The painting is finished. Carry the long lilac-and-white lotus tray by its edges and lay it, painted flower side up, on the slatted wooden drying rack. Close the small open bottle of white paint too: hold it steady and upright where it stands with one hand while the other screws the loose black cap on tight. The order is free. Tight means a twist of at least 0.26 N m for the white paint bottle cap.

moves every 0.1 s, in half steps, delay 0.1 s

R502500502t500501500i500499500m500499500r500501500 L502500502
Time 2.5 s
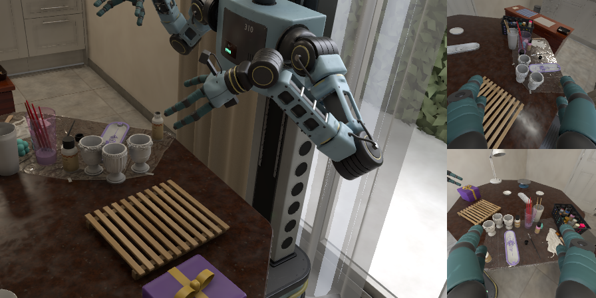C532 R431609610471545415405494529112t519434631i519566631m481566631r481434631e478650680 L488627501422557528526489596112t519566631i519434631m481434631r481566631e589644483

R495508491502498500500t500505500i500495500m500495500r500505500
R482520472506494497500
R471538449510490497500t500505500i500496500m500496500r500504500
R466558426513488494500t500504500i500496500m500496500r500504500
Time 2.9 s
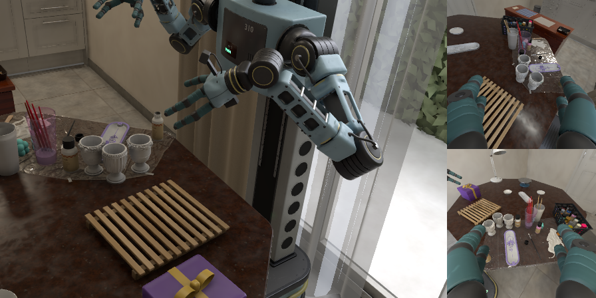C532 R429612606474547416404495526106t519439631i519561631m481561631r481439631e476648681 L488627501422557528526488596112t519566631i519434631m481434631r481566631e589644483

R474572409515486494500t500504500i500496500m500496500r500504500
R487580401515486494500t500503500i500496500m500496500r500504500 L502498500
R505584399515486494500t500506501i500491502m500491502r500509502
R519586399515486494500t500500499i500500499m500500499r500500499
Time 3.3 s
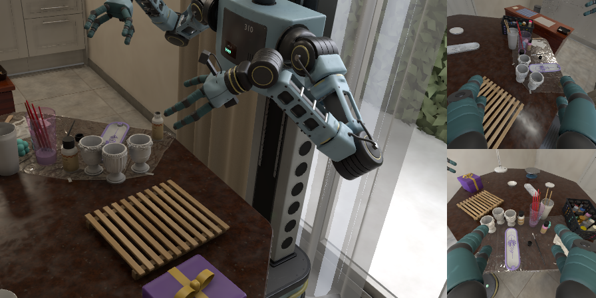C532 R425622593482554418402496519097t519443631i519557632m481557632r481443632e472644682 L488627501422557528526488596112t519566631i519434631m481434631r481566631e589644483

R528590402515486494500t500506501i500490502m500490502r500510502
R530594407513484494500t500499499i500502499m500502499r500498499
R526604424511486494500t500499500e454438502
R519616445509490495500e470458500
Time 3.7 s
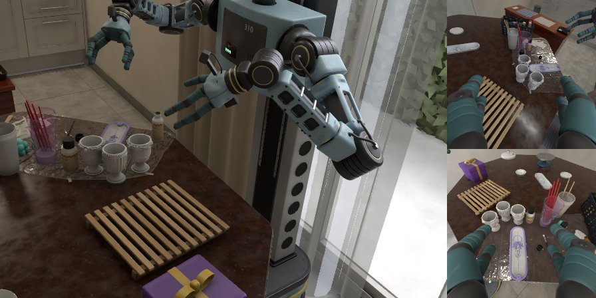C532 R429639575491562422401499510091t519446631i519553632m481553632r481447632e462633684 L488627500422557528526488596112t519566631i519434631m481434631r481566631e589644483

R512626468e492486501
R508634487t500499500
R506638499
R505638505
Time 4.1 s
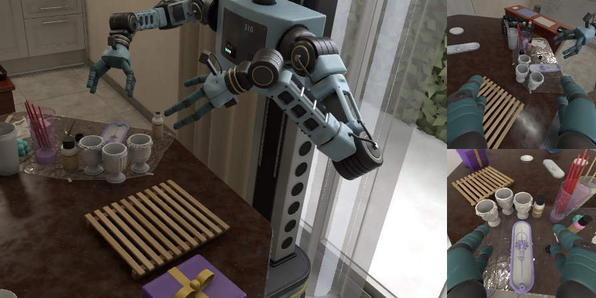C532 R430659571494564423400500508095t519444631i519555631m481555631r481445631e463632684 L488627501422557528526488596112t519566631i519434631m481434631r481566631e589644483

R505610505
R505570505
hold
hold
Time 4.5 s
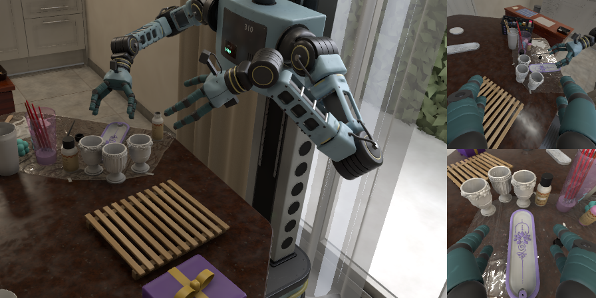C532 R430673572494564423400500508095t519444631i519556631m481556631r481445631e466636684 L488627501422557528526488596112t519566631i519434631m481434631r481566631e589644483

hold
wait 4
R502496502
hold
hold
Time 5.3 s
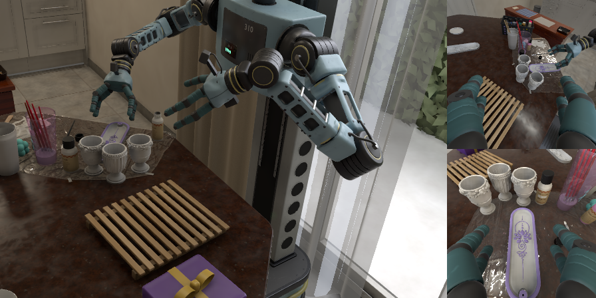C532 R431674572494564423400500508095t519444631i519556631m481556631r481445631e466636684 L488627501422557528526488596112t519566631i519434631m481434631r481566631e589644483

hold
R502502498
R501522490
R497542478
R496560470
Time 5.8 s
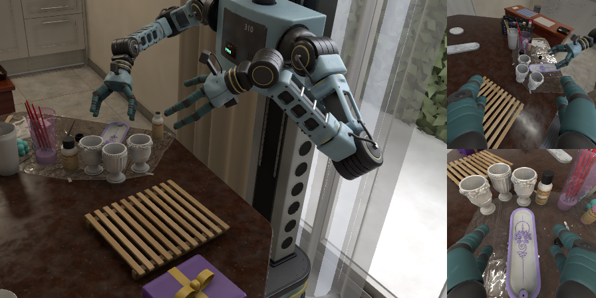C532 R431675571494564423400500508095t519444631i519556631m481556631r481445631e466638682 L488627501422557528526488596112t519566631i519434631m481434631r481566631e589644483

R496566466
R498562468
R499556474
R499546480
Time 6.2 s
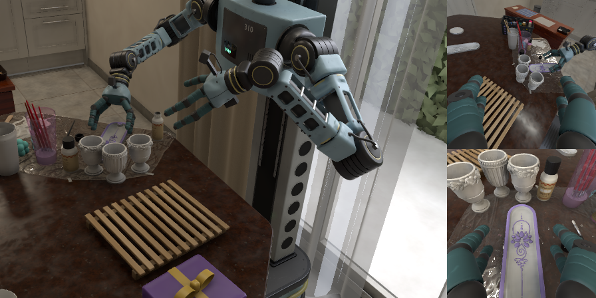C532 R430685566494564423400500508095t519444631i519556631m481556631r481444631e466646677 L488627500422557528526488596112t519566631i519434631m481434631r481566631e589644483

R500538486
R501526492
hold
hold
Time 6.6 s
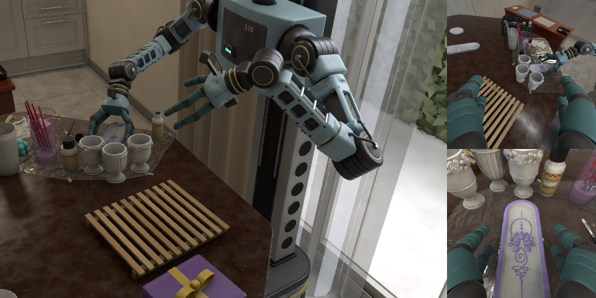C532 R429691563494564423400500508095t519444631i519556631m481556631r481444631e466649674 L488627500422557528526488596112t519566631i519434631m481434631r481566631e589644483

hold
hold
R500500502t500505500i500495500m500495500r500505500
R500496502t500511500i500489500m500489500r500511500
Rt500511500i500489500m500488500r500512500
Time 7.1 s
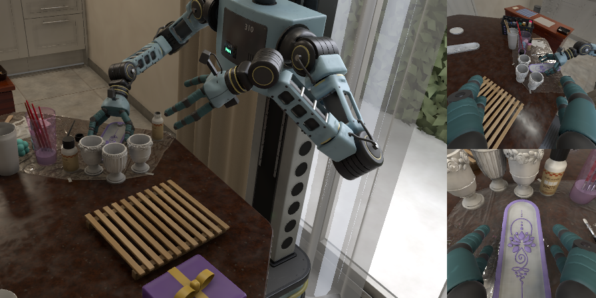C532 R429691563494564423400500508087t519448631i519552631m481554631r481447631e466649674 L488627500422557528526488596112t519566631i519434631m481434631r481566631e589644483

Rt500511500i500489500m500488500r500512500
R502496502t500505500i500496500m500495500r500505500
Rt500507500i500489500m500489500r500511500
Rt500515498i500476497m500475497r500525497
